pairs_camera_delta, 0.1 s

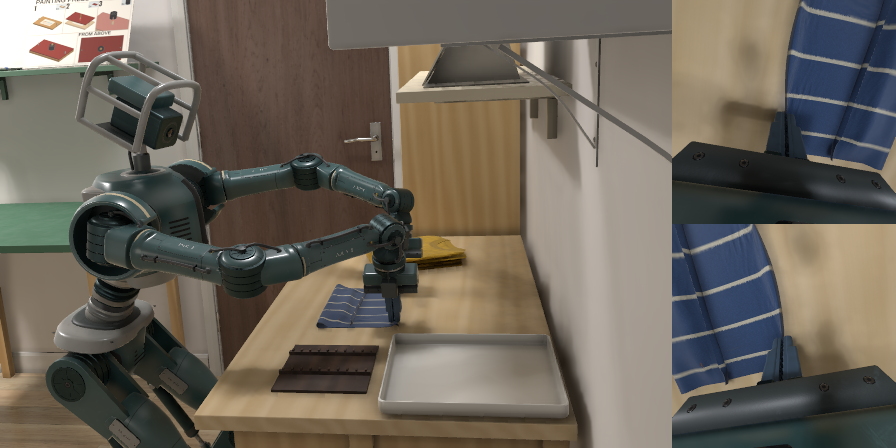R 125 197 1605, 11 87 48, 98 -2 -19, 2. L 150 154 1778, 1 100 -2, -98 1 18, 2. Base. Camera 591, -6 -97 -24

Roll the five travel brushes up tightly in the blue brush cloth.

R: position x=+1 y=+2 z=+0 rotation rx=-0.1 ry=+0.0 rz=+0.1 grip=-1 | L: position x=+1 y=+3 z=+1 rotation rx=+0.1 ry=+0.0 rz=+0.1 grip=-1 | base forward=+0 left=+0 turn_left=+0.0
